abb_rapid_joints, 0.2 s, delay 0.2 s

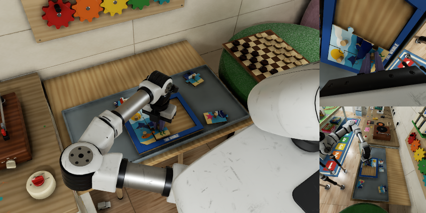R joints -58 99 92 128 84 83 -10, 616 -40 772, -1 -1 -100, -85 -52 1, 12. Torso joints 501. Base. Camera 94 321 1635, 53 -37 -76, -55 -83 2
MoveAbsJ [-58.0,98.6,91.8,127.7,83.7,83.2,-10.5], vmax, fine, tool0;
g_MoveTo 12.3;
Set_torso [500.6];
Set_base [0.0,0.0,0.0];

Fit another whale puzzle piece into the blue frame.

MoveAbsJ [-58.0,98.1,92.9,127.7,84.7,82.7,-10.5], vmax, fine, tool0;
g_MoveTo 0.5;
Set_base [-0.2,0.2,0.0];
